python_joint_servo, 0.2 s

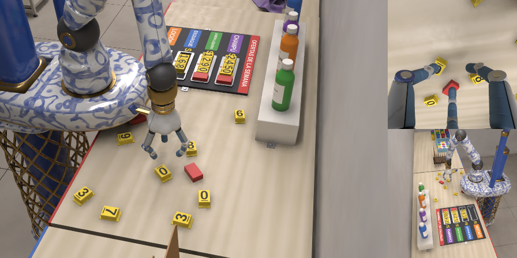R joints 10 25 -19 138 25 20 -102, 329 -136 69, -1 1 -100, 63 77 1, 61, tips 0 -39 147, 33 19 147, -33 19 147. Torso joints 584. Base. Camera 601 -959 945, -17 71 -68, 97 22 0
arm.servo_j([0.171, 0.440, -0.332, 2.409, 0.438, 0.358, -1.775])
arm.gripper.move(0.061)
arm.move_thumb(0.000, -0.039, 0.147)
arm.move_index(0.033, 0.019, 0.147)
arm.move_middle(-0.033, 0.019, 0.147)
torso.move(0.584)
base.move(0.000, 0.000, 0.000)

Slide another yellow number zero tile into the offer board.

arm.servo_j([0.285, 0.472, -0.326, 2.387, 0.449, 0.345, -1.833])
arm.move_index(0.034, 0.019, 0.147)
